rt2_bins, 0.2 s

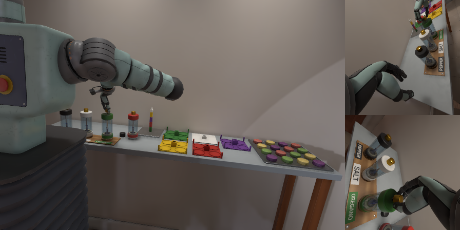R 384 -112 1013, 17 -17 -97, 77 64 2, 15, tips 13 24 104, 20 53 105, 5 51 105. L 369 261 1047, 0 0 -100, -77 64 0, 33, tips 13 -17 104, 20 -62 105, 6 -62 105. Base. Camera -517 -514 1244, 97 8 -24, 11 -99 8

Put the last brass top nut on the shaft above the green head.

0 128 128 123 128 128 128 254 128 127 128 128 129 128 128 129 128 128 128 128 128 128 128 153 128 128 128 128 128 128 128 128 128 128 128 128
